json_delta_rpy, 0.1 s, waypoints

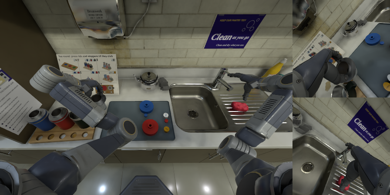R 540 -484 223, 21 0 -98, 98 1 21, 96, tips -12 -11 117, 26 138 102, 4 140 113, -16 134 108, -36 121 88. L 488 256 221, 1 0 -100, -96 29 -1, 47, tips 15 -12 124, 24 -74 125, 6 -74 125, -10 -42 56, -22 -42 51. Base. Head 0 49. Camera 112 -1 650, 66 0 -75, 0 -100 0

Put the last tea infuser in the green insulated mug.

{"right": {"position": {"x": 0.0, "y": 0.6, "z": 0.3}, "rotation": {"roll": -0.1, "pitch": 0.3, "yaw": 0.2}, "grip": 0.99, "index": {"index_x": -0.2, "index_y": 0.8, "index_z": -0.5}, "middle": {"middle_x": -1.7, "middle_y": -0.2, "middle_z": 0.2}, "ring": {"ring_x": 0.3, "ring_y": -0.7, "ring_z": -0.2}, "little": {"little_x": 0.1, "little_y": 0.0, "little_z": 0.1}}, "left": {"position": {"x": -15.0, "y": 55.9, "z": -1.1}, "rotation": {"roll": -0.3, "pitch": 0.0, "yaw": 2.8}, "grip": 0.33, "thumb": {"thumb_x": 0.0, "thumb_y": -19.0, "thumb_z": -2.0}, "index": {"index_x": -1.1, "index_y": 10.3, "index_z": -1.8}, "middle": {"middle_x": 0.5, "middle_y": 9.0, "middle_z": -2.7}, "ring": {"ring_x": 0.4, "ring_y": 1.1, "ring_z": 0.7}, "little": {"little_x": 0.8, "little_y": 1.0, "little_z": 0.7}}, "base": {"forward": 0.0, "left": 0.2, "turn_left": 0.0}, "head": {"pan": 0.0, "tilt": -0.3}}
